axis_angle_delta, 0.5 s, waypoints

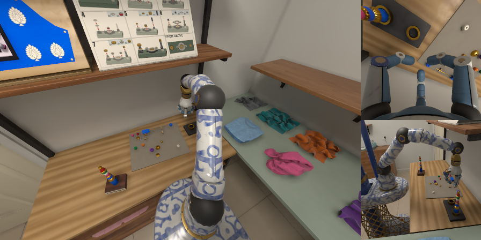R 567 -198 940, -1 0 -100, 3 100 0, 28, tips 0 -22 133, 19 11 133, -19 11 132. Base. Camera 14 115 1501, 65 -32 -70, -44 -90 0

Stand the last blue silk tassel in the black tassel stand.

position: 3.5 8.6 -3.9; rotation: 0.00 -0.01 1.00 32.2; gripper: 2.8; thumb: 0.0 0.0 -0.1; index: 0.0 0.0 0.0; middle: 0.0 -0.1 0.0
base: 0.0 0.0 0.0
